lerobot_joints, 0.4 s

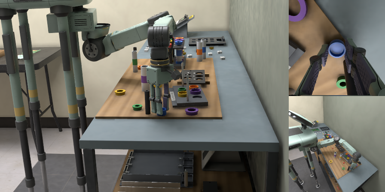R joints 27 110 96 75 69 90 -53, 476 -547 38, 0 0 -100, -74 -67 0, 33. Torso joints 573. Base. Camera 386 -1836 502, 2 95 -31, 100 -4 -5
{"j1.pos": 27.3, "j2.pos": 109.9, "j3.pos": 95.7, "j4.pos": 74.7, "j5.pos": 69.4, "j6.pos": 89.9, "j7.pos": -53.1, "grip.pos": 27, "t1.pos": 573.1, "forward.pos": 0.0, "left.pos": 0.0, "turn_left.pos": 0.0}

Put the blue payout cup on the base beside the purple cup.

{"j1.pos": 27.6, "j2.pos": 111.4, "j3.pos": 94.7, "j4.pos": 73.2, "j5.pos": 68.3, "j6.pos": 91.8, "j7.pos": -52.5, "grip.pos": 0, "t1.pos": 573.2, "forward.pos": -0.1, "left.pos": 0.0, "turn_left.pos": 0.0}
